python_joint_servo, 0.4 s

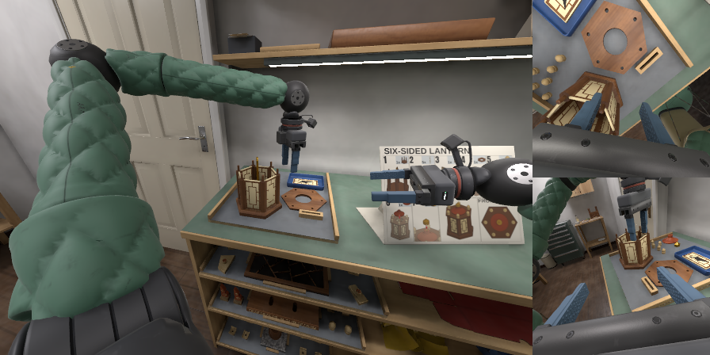R joints 85 34 -73 117 -45 39 -43, 583 148 216, -30 92 -26, 95 31 0, 110. L joints -11 122 23 121 122 -82 11, 578 410 198, -1 1 -100, -46 -89 0, 61. Torso joints 458. Base. Camera 125 67 420, 64 64 -43, 71 -71 0
right.servo_j([1.486, 0.600, -1.278, 2.039, -0.780, 0.679, -0.747])
right.gripper.move(0.110)
left.servo_j([-0.195, 2.137, 0.398, 2.118, 2.124, -1.424, 0.200])
left.gripper.move(0.061)
torso.move(0.458)
base.move(0.000, 0.000, 0.000)

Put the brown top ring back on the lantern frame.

right.servo_j([1.488, 0.600, -1.279, 2.041, -0.782, 0.677, -0.745])
left.servo_j([-0.416, 2.304, 0.429, 2.041, 2.139, -1.208, 0.484])
